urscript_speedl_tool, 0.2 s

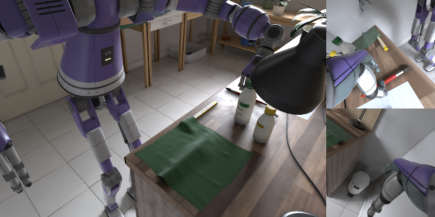R -313 369 296, 0 100 0, 71 0 -70, 96, tips 15 -12 123, 23 106 124, 6 106 125, -10 40 66. L 337 465 771, 0 100 0, 70 0 72, 14, tips 17 -27 107, 17 -68 108, 6 -43 74, -10 -40 66. Base. Camera 675, 0 59 81, 100 0 0

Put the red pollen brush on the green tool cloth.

speedl(in_tool([0.000, 0.000, 0.000, 0.00, 0.00, 0.00]), a=5) # right
rq_move(0) # right
set_thumb([0.000, 0.000, 0.000]) # right
set_index([0.000, 0.000, 0.000]) # right
set_middle([0.000, 0.000, 0.000]) # right
set_ring([0.000, 0.000, 0.000]) # right
speedl(in_tool([0.000, 0.000, 0.021, 0.00, 0.00, 0.00]), a=5) # left
rq_move(218) # left
set_thumb([0.000, 0.000, 0.000]) # left
set_index([0.000, 0.000, 0.000]) # left
set_middle([0.000, 0.000, 0.000]) # left
set_ring([0.000, 0.000, 0.000]) # left
set_base([0.000, 0.000, 0.00])
